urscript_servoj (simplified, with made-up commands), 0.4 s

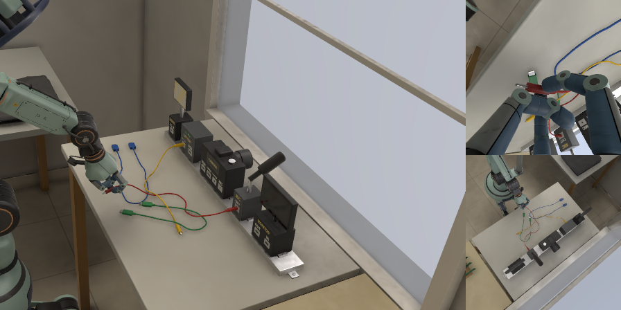R joints -4 -29 141 8 35 -24, 300 45 70, 33 12 -94, 87 35 35, 17, tips 0 28 100, 10 1 131, -11 2 131. Torso joints 64. Base. Camera 25 -1316 1071, 37 77 -53, 92 -37 10
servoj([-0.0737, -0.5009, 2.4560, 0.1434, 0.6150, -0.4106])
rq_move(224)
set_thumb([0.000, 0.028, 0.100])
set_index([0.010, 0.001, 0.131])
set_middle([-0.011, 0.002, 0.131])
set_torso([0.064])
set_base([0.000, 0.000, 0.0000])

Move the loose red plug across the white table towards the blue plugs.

servoj([-0.5387, -0.3833, 2.4384, -0.4857, 0.6045, 0.8005])
rq_move(251)
set_index([-0.002, 0.000, 0.122])
set_middle([0.000, 0.000, 0.125])
